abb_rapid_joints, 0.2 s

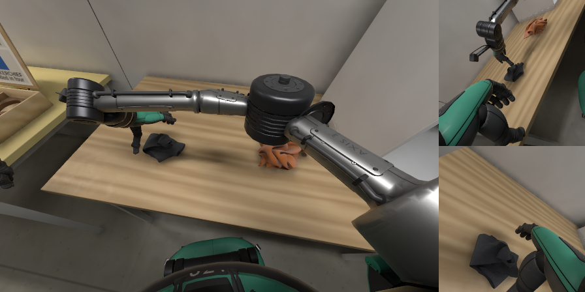R joints 92 -12 -90 73 50 -103 110, 486 156 895, -2 2 -100, 87 -49 -3, 96, tips 15 -25 115, 21 119 116, 4 119 117, -12 120 114, -29 116 93. L joints 86 130 -75 128 135 -64 -60, 289 397 988, 5 -6 -100, -64 76 -8, 53, tips 15 -13 125, 21 -80 125, 4 -81 126, -13 -81 121, -28 -83 110. Torso joints 216. Base. Head -7 44. Camera 148 -11 1257, 60 -9 -80, -13 -99 2
T_ROB_R: MoveAbsJ [92.2,-11.7,-89.6,72.9,50.2,-103.2,110.4], vmax, fine, tool0;
T_ROB_R: g_MoveTo 96.0;
T_ROB_R: Set_thumb [15.3,-25.5,115.3];
T_ROB_R: Set_index [21.2,118.8,116.1];
T_ROB_R: Set_middle [3.7,119.3,117.5];
T_ROB_R: Set_ring [-12.4,119.5,113.6];
T_ROB_R: Set_little [-28.5,116.3,93.1];
T_ROB_L: MoveAbsJ [85.6,129.7,-74.9,127.7,134.8,-64.3,-59.8], vmax, fine, tool0;
T_ROB_L: g_MoveTo 52.5;
T_ROB_L: Set_thumb [14.9,-12.9,124.6];
T_ROB_L: Set_index [21.0,-80.1,125.2];
T_ROB_L: Set_middle [3.9,-80.7,125.5];
T_ROB_L: Set_ring [-13.0,-80.7,121.4];
T_ROB_L: Set_little [-27.6,-83.1,109.7];
Set_torso [215.9];
Set_base [0.0,0.0,0.0];
Set_head [-7.4,43.8];

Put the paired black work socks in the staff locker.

T_ROB_R: MoveAbsJ [90.3,-18.8,-90.6,58.7,50.1,-102.8,113.8], vmax, fine, tool0;
T_ROB_R: Set_thumb [15.1,-24.8,115.4];
T_ROB_R: Set_index [21.2,118.8,115.8];
T_ROB_R: Set_middle [3.7,118.8,117.1];
T_ROB_R: Set_ring [-12.4,119.5,113.7];
T_ROB_L: MoveAbsJ [85.7,129.9,-74.7,127.7,135.0,-64.5,-59.7], vmax, fine, tool0;
T_ROB_L: g_MoveTo 52.8;
T_ROB_L: Set_thumb [15.0,-12.5,124.5];
T_ROB_L: Set_index [21.0,-80.5,125.5];
T_ROB_L: Set_middle [3.9,-81.0,125.3];
T_ROB_L: Set_ring [-12.8,-81.0,121.8];
T_ROB_L: Set_little [-27.6,-83.3,109.6];
Set_torso [214.6];
Set_base [0.0,-0.2,0.0];
